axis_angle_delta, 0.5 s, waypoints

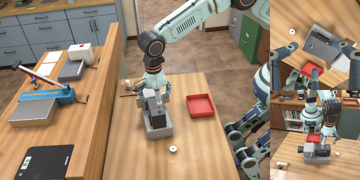R 568 202 982, 0 0 -100, 9 -100 0, 87, tips 0 -52 146, 45 26 147, -45 26 146. Base. Camera 603 901 1594, 5 -79 -61, -99 4 -13

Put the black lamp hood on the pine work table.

position: 0.1 0.1 -5.9; rotation: -0.98 -0.01 -0.22 0.5; gripper: 8.8; thumb: 0.0 0.0 0.0; index: 0.0 0.0 0.0; middle: 0.0 0.0 0.0
base: 0.0 0.0 0.0
